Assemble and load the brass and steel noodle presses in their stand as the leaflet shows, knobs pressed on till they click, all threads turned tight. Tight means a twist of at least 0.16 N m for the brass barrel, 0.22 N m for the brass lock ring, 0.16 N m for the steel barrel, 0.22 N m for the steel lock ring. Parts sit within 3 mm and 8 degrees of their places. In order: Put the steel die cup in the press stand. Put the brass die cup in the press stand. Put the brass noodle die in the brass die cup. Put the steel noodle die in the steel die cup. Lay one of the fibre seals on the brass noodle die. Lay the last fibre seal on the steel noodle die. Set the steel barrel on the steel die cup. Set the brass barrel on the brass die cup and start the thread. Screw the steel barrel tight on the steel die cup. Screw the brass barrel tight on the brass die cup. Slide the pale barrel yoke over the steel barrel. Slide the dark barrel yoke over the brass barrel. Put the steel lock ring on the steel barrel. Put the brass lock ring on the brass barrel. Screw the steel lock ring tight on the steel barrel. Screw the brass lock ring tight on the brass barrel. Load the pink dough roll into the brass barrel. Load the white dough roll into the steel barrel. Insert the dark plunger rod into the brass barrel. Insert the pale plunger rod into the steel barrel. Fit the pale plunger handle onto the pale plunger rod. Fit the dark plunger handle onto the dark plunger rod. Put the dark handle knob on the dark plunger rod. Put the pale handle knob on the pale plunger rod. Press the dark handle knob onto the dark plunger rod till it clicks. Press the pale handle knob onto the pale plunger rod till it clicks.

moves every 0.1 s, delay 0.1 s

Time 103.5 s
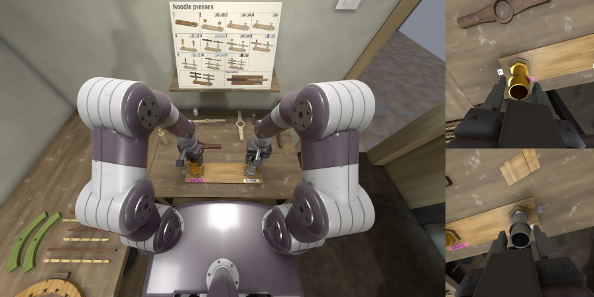C556 R540656332500600500599500489057e546542294 L470657333500600500591500458056e463541295 E500557

R500499499
hold
R500499499500500500474 L500500499500501500474
hold
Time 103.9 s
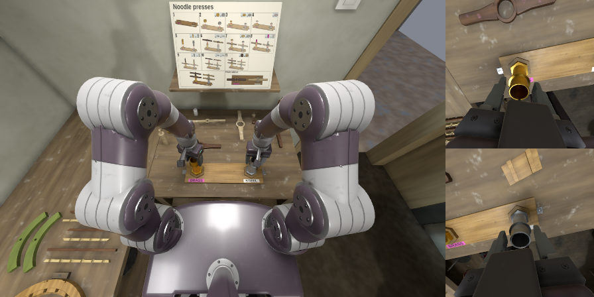C556 R540656332500600500600500493057e546542294 L470657333500600500593500463056e463541295 E500557

L500499499
hold
R500499499500513500500 L500499499500512500500
R500499499500535500500 L500499499500534500500
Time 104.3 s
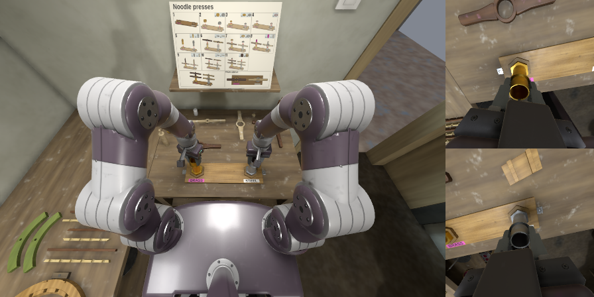C556 R540656332500600500600500491038e546542294 L470657333500600500592500461038e463541295 E500557

R500499499500550499490 L500499499500550500490
R500500499500554499500 L500499499501555500500
R500500499501556499500 L500499499501557500500
R500500499501555499500 L500499499500556500500
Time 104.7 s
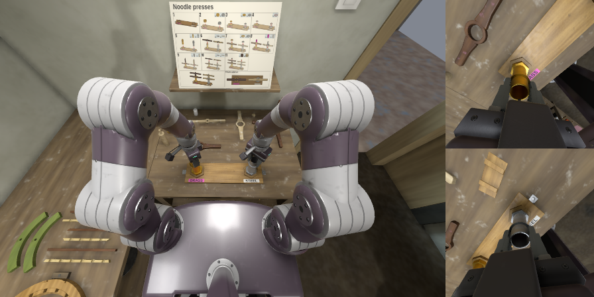C556 R540656332500600500569500428038e546542294 L470657333500600500543500410038e463542295 E500557

R500500500500555500500 L500499500500556500500
R500500500500556500500 L499499500501557500500
R500500499500549499500 L499499500501550500500
R499500499500535499500 L500499500501535500490
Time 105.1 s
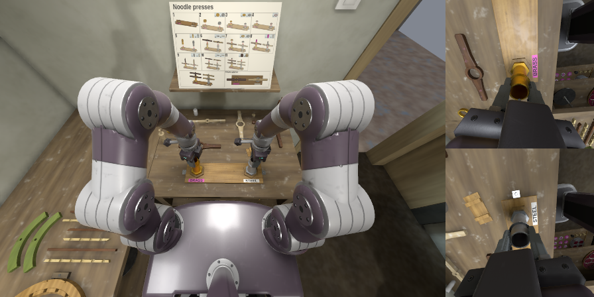C556 R540656332500600500496500400038e546542295 L470657333500600499463500407038e463542295 E500557

R499500500500522500500 L500499500501522500490
R500500500500510500490 L500499500501510500490
R501499499500503500490
R500499499500501500490
